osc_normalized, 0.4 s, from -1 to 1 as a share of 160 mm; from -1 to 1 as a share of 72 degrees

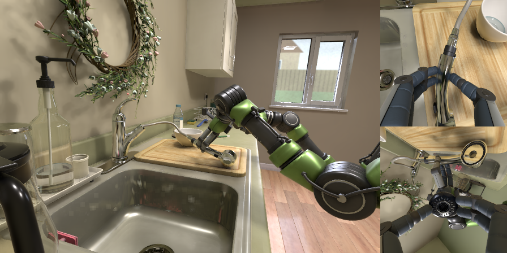R 644 -160 350, 60 78 -14, -75 49 -45, 39, tips 0 -28 128, 12 29 131, -12 29 131. L 749 -86 260, 53 -14 -84, -20 -98 4, 20, tips 0 19 144, 12 -18 146, -12 -19 147. Camera 538 607 468, 36 -91 -18, -93 -37 4

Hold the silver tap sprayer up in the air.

[0.000, 0.000, 0.000, 0.000, 0.000, 0.000, 0.61, 0.000, 0.000, 0.000, 0.000, 0.000, 0.000, 0.000, 0.000, 0.000, 0.125, 0.036, 0.202, -0.013, -0.071, -0.149, 0.91, 0.000, 0.000, 0.000, 0.000, 0.000, 0.000, 0.000, 0.000, 0.000]
